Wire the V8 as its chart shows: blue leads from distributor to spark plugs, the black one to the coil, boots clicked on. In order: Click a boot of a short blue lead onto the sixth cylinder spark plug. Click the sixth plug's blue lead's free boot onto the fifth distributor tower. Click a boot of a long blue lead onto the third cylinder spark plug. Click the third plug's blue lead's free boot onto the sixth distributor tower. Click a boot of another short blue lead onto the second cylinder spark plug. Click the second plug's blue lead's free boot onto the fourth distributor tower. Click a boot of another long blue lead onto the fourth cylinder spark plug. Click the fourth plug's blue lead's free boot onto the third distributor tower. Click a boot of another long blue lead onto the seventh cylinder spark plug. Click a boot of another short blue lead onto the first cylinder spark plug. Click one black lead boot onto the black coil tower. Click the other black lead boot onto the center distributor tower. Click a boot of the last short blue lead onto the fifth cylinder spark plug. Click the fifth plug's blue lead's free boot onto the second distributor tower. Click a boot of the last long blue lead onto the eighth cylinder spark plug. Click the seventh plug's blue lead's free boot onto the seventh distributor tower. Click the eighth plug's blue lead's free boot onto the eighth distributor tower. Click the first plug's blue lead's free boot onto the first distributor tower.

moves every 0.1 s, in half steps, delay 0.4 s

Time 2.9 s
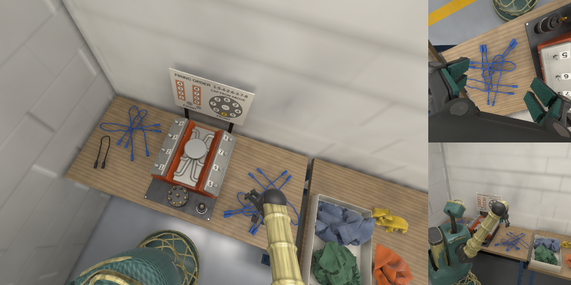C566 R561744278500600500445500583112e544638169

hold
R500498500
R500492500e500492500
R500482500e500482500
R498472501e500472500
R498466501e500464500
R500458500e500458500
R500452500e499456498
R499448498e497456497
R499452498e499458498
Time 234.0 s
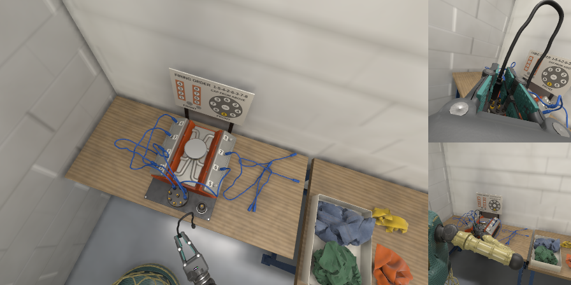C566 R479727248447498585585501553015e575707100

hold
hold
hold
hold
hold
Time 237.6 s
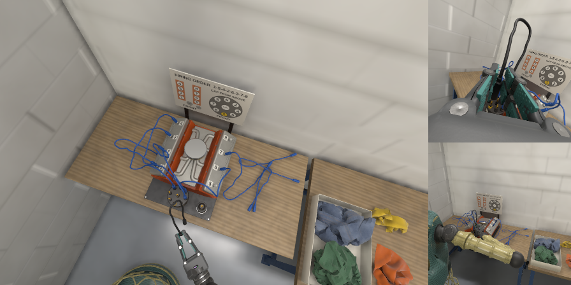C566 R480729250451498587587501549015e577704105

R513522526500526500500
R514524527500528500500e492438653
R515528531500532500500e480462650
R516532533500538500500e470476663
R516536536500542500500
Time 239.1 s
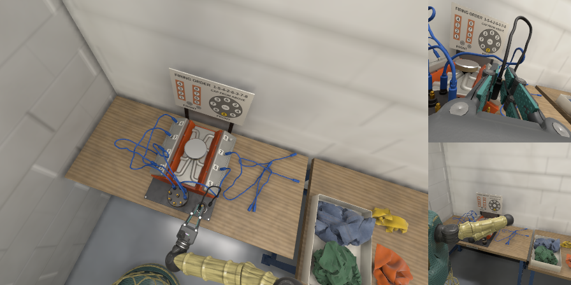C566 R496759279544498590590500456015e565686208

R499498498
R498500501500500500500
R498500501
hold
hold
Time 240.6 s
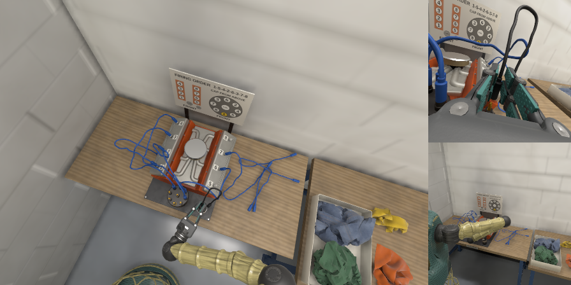C566 R498767282554499584584500446015e560693214

R499512498
R499512498
R499510498
R497510500
R497510500
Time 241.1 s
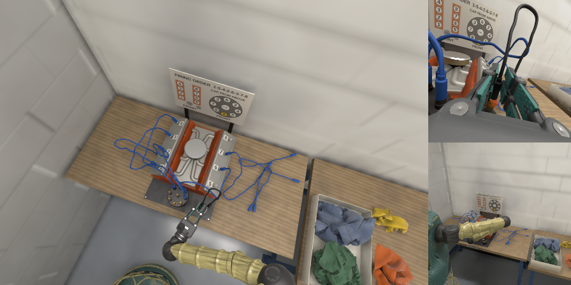C566 R498769282554499584584500446015e559695215

R499510498
R500510500
R499514498498500501500
R499514498
R499514498
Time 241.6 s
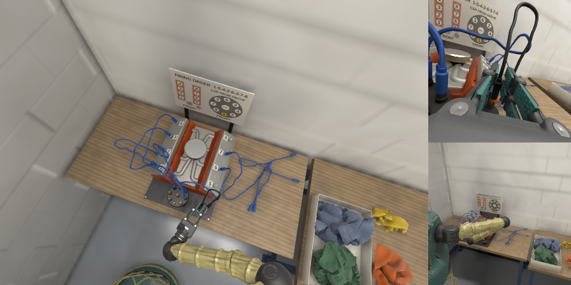C566 R498772282554498584584500446015e558696216

R499516498
R497516497
R499516496
R499518496
R500520497
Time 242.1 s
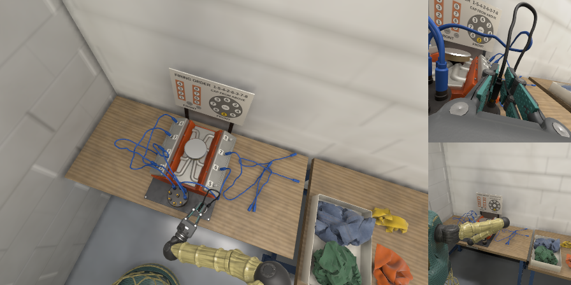C566 R498774282554498584584501446015e557698217

R499516496
hold
hold
hold
R500506497
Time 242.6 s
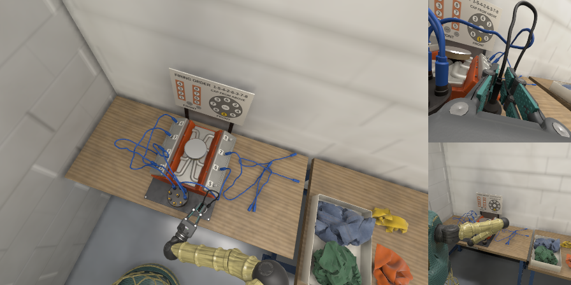C566 R498776282555497584584501445015e556699217

R500498497
R500496497
hold
hold
hold
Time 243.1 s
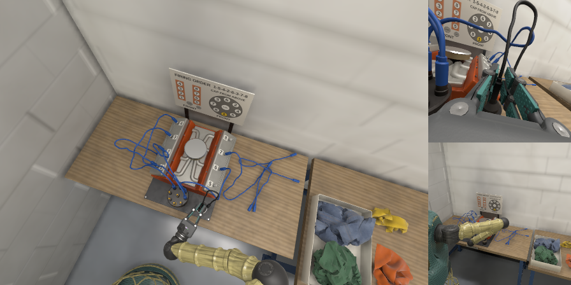C566 R498776282554498584584501446015e557699217

R499498498500500500500
hold
hold
hold
hold
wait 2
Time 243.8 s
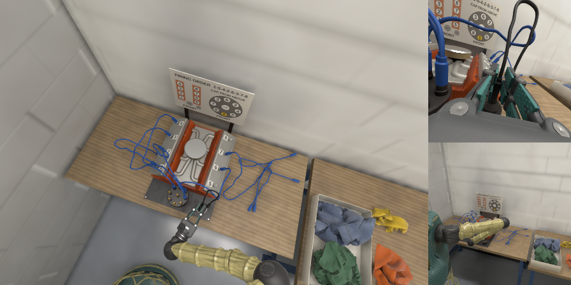C566 R498776283554499584584501446015e557699217

hold
R499498498500500500510
R499498498500500500508
hold
R498500501
R496500495
R487498477
R476494458499498498500
R472494446497490500500
R477498439497480503500
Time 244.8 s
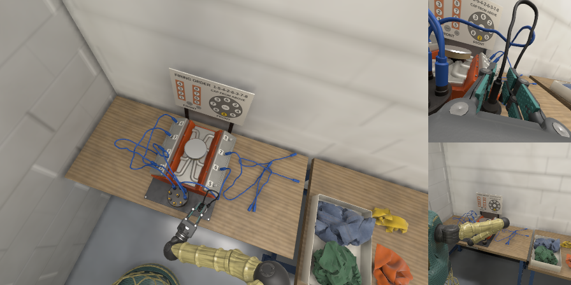C566 R498776282554499584584501446023e557699216

R489500439495470504500
R503500441495462504500
R516500441494458505500
R527502445493458508500
R547504462495468507500
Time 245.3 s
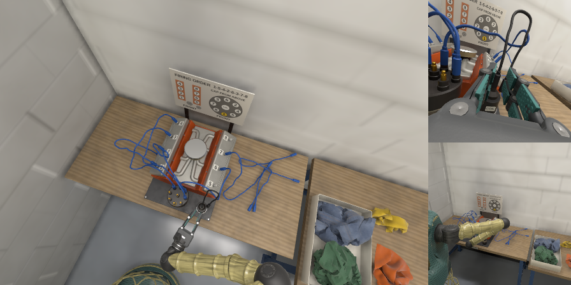C566 R492775270545502589589501455023e561697211

R559508483494478505500
R548510515494482502500
R529510539494484499500
R512508550
R502504544
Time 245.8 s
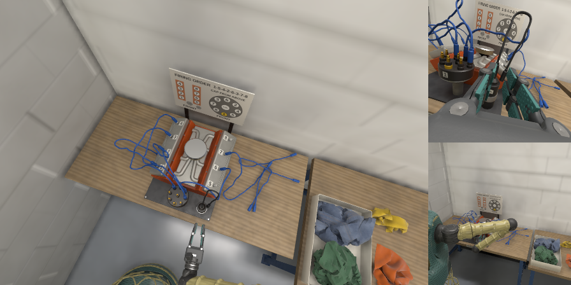C566 R500776257514508599599505486023e577684184

R500502526
R501498507500500500500
R499498498
hold
hold
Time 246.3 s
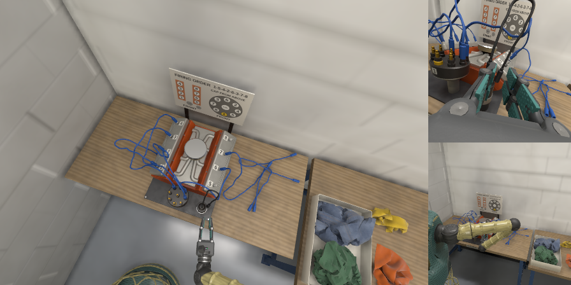C566 R506778267505511599600505494023e577680182

hold
R498500501
hold
hold
R501500504500500500505
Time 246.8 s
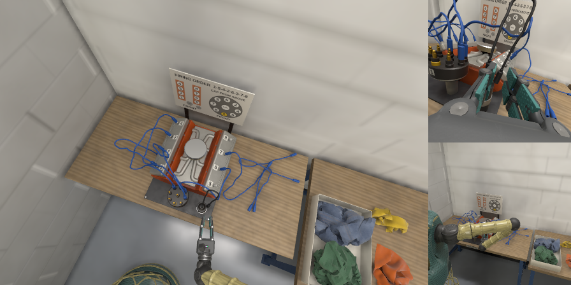C566 R506778267505511599600505494023e577680182

R507502518502500506500
R510506535503500510500
R513510548503500513500
R513510554503500513500
R509508546
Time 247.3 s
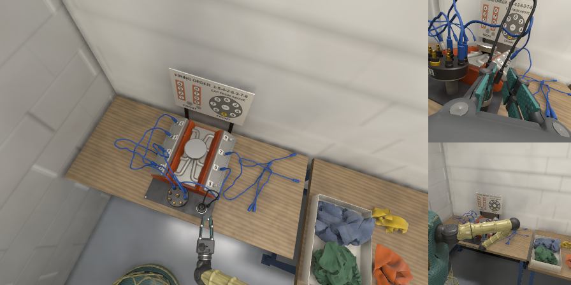C566 R506778267505511599600505494024e577680183

R503504539
R500500526
R499500514
R499500508
R499500506
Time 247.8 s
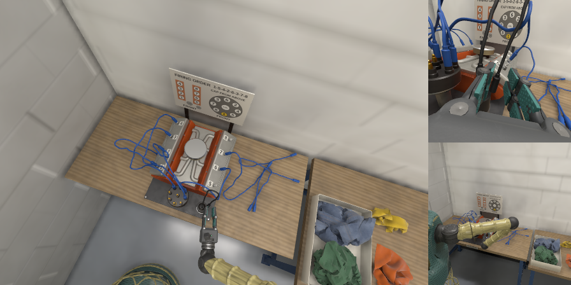C566 R510781280504508600599515495028e574681190

R498498504
R498498501
hold
hold
hold
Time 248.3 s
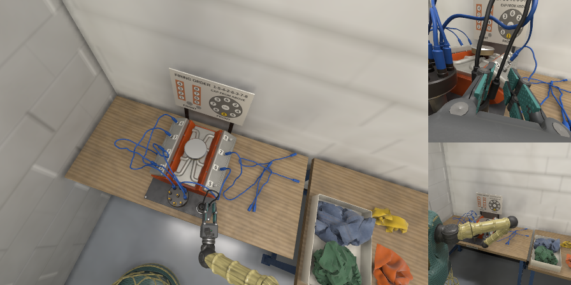C566 R510781284504508600599515495028e573681192

hold
R500498500
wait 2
R499500498
hold
R499500498500500500472
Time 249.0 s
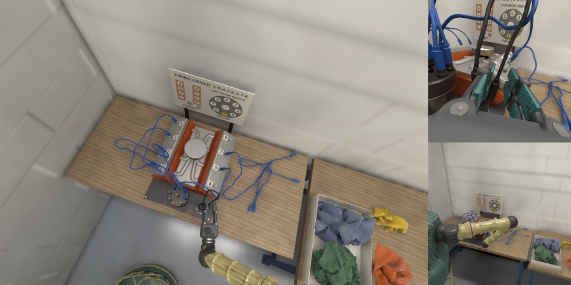C566 R510781284504509600599515495028e573681192

hold
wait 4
R498484476
R497470451
R490460434503502497500
R478456428508504494500
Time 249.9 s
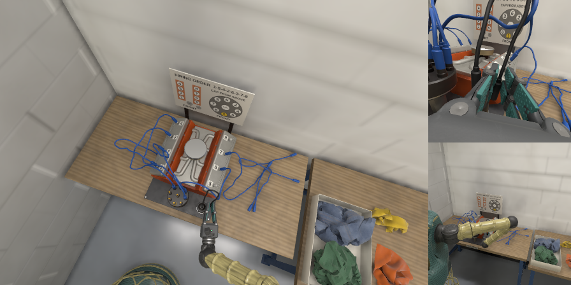C566 R510781284504509600599515495015e574681192

R452454434511506491500
R425454445514508489500
R399456474514506486500
R384458503513504487500
R377460532508502488500
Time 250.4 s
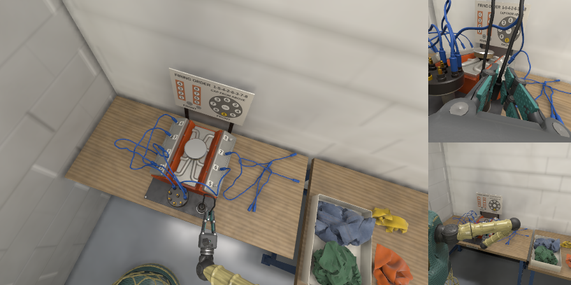C566 R508773271506507600599513493015e578680180

R382466554502504490500
R398474567496508495500
R418486574492510499500e424504597
R455502578493508501500
R486516581496504501500
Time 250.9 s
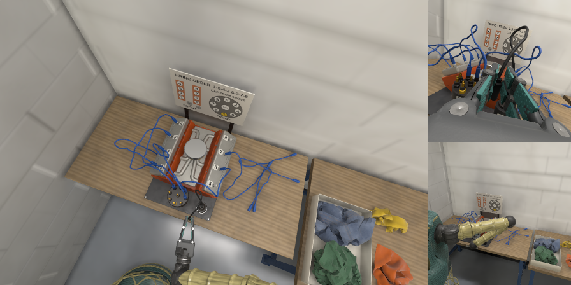C566 R482761267511496599599503489015e567685204

R507522572497502500500
R511520558
R505512532
hold
hold
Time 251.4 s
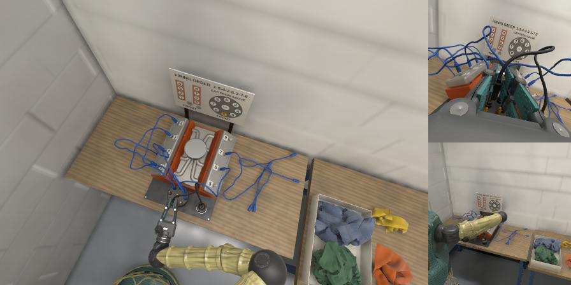C566 R465760290519500598598501481015e550687227

R502498499
hold
hold
hold
R499502498
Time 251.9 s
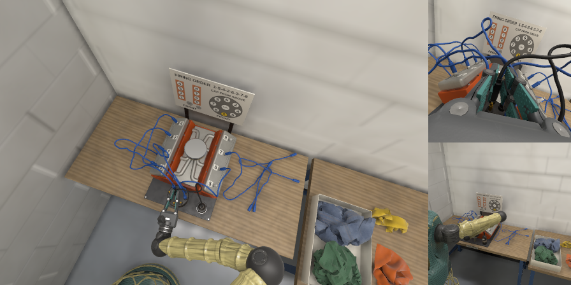C566 R466762295519501598598500481015e550687228

R499506498
R500510500
R500512500
R500510500
R499510498
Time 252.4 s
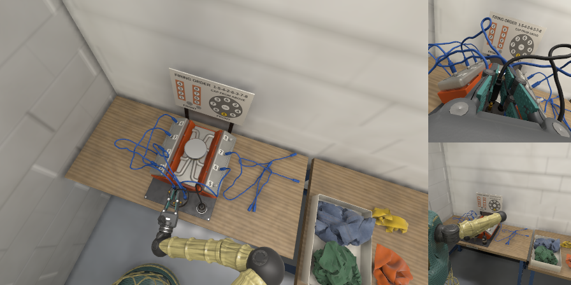C566 R466763295519501598598500481015e550687227

R497510500
R497510500
R500510500
R500512500
R499512498
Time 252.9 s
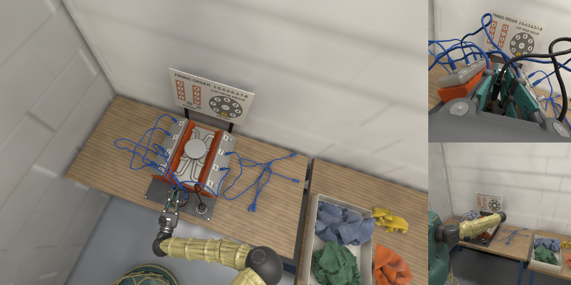C566 R467766295518501598598500482015e549689228

R499514498
R499512498
R499514498
R499518498
R499522498
